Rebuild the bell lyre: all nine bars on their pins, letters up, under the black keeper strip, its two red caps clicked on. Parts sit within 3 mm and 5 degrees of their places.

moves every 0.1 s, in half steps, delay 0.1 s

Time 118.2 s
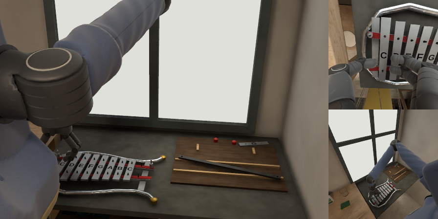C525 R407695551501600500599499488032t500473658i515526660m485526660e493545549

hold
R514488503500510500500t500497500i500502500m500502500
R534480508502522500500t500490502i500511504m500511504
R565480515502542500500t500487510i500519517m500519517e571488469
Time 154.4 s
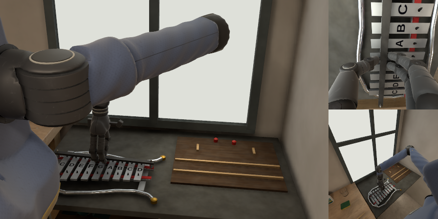C525 R445697559499600495482495402023t500477676i515523679m485523678e537568527

Rt500495501
hold
R502490500
R506472502500502500500t500498500
R526460511500508498500t500501500
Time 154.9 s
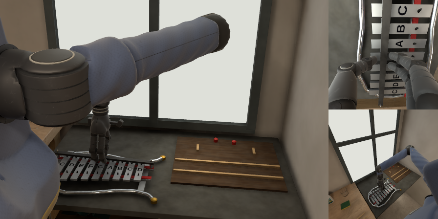C525 R445696559499600495482495402030t500472677i515524679m485524678e537568527

R557458525500518498500t500502500
R584468538500524498500e552480452
R600484545500528498500t500502500e552486450
R606494549502530498500e546496452
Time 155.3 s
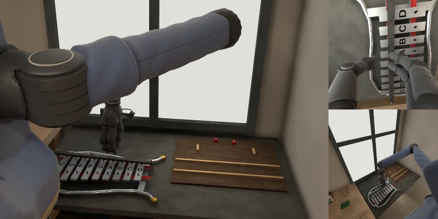C525 R459689565499600495469495405028t500474677i515524679m485524678e544563520

R604498547502530498500e544502454
R604500545502530498500e538506458
R604498547502530498500
R604498547502530498500
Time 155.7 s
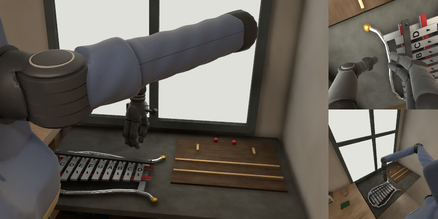C525 R479689575499600496451496413027t500475677i515524679m485524678e553562511

R604496547502530496500
R606498545502530496500e519504477
R604498547502530498500e513504485
R604498547502530498500e513506485
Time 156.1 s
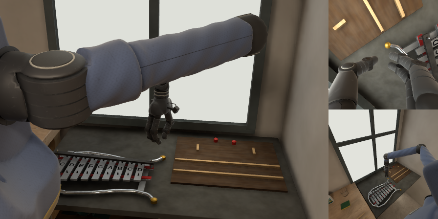C525 R504690586499600497431497427027t500475677i515524679m485524678e558564504

R606500547502530496500e508510490
R606500545502530496500e502512498
R606496547502532498500e500510502
R604498547502530498500e496514508
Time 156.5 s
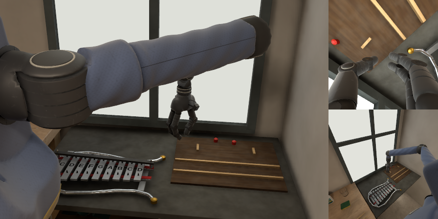C525 R527690596499600498417498444027t500475677i515524679m485524678e560564502

R604498547502530496500e491516514
R602498547502530496500e485516523
R602500545502530498500e479520529
R592508540504526498500e475520531
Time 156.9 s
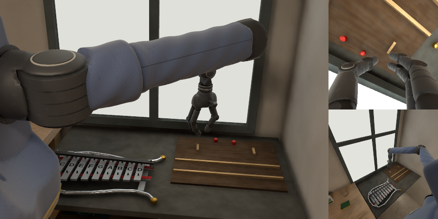C525 R547691605499600498408499462027t500475677i515524679m485524678e559567504

R575520533502522496500e472534537
R549522524502516496500e476532535
R524528511
R506524502502502498500
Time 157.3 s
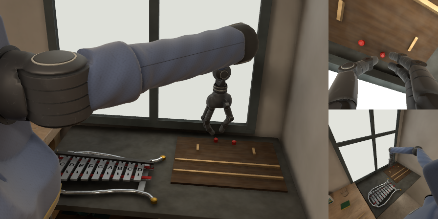C525 R564695613499600499402499478027t500475677i515524679m485524678e554571510

R498508500
hold
hold
hold
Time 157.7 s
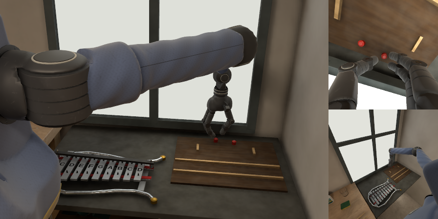C525 R565698613500600500402500479027t500475677i515524679m485524678e554573511

hold
R498510498t500502499i500497499m500498499
R498522498t500505499i500495499m500496499
R496526498t500502499i500498499m500499499
R496520500t500504499i500497499m500497499
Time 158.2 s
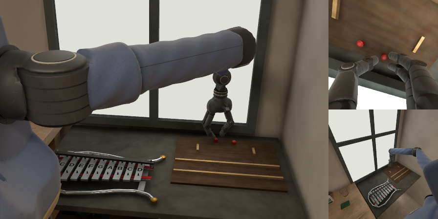C525 R565701613500600500402500479024t500476676i515522678m485523678e553575511

R498516498t500499501i500500501m500500501
R498516496t500499501i500500501m500500501
hold
R498500498
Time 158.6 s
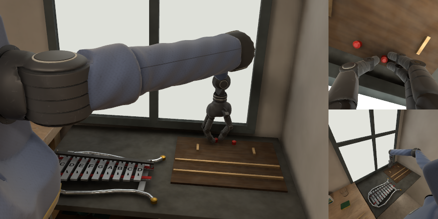C525 R565705613500600500402500479021t500478676i515521678m485522678e552577512

hold
Ri500501500
Rt500504500i500495500m500496500
Rt500505500m500495500
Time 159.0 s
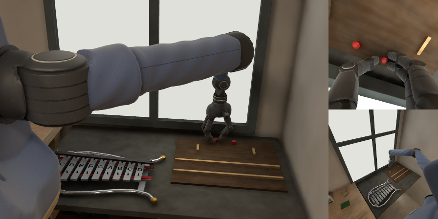C525 R565705613500600500402500479022t500477677i515521678m485522678e552578512

Rm500495500
Rt500505500i500495500m500495500
Rt500505500i500495500m500495500
Rt500505500i500495500m500495500
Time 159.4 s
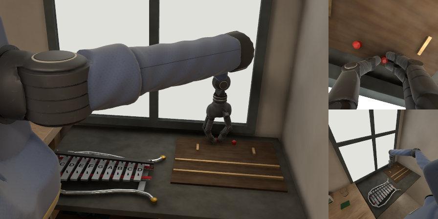C525 R565705614500600500402500479011t500482677i515516678m485516678e552578512

Rt500500499i500498500m500498500
Rt500503499i500498499m500498499
Rt500506497i500496498m500496498
Rt500509497i500495498m500495498
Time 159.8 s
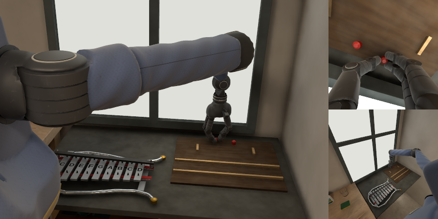C525 R565705614500600500402500479009t500482677i515514678m485514678e552578512

R496496498i500495498m500495498
R496478498i500495498m500495498
R490456496500496500500m500494498
R468432489500486500500
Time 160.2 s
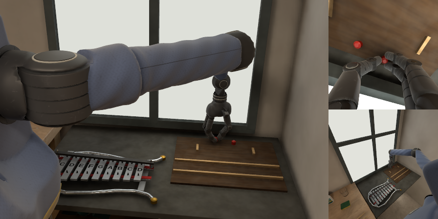C525 R565703614500600500402500478007t500485676i515513678m485514678e553577512

R441424479500474500500
R411440472500460500500e509454486
R391466467498450500500e506466492
R379486467498444500500e500480498
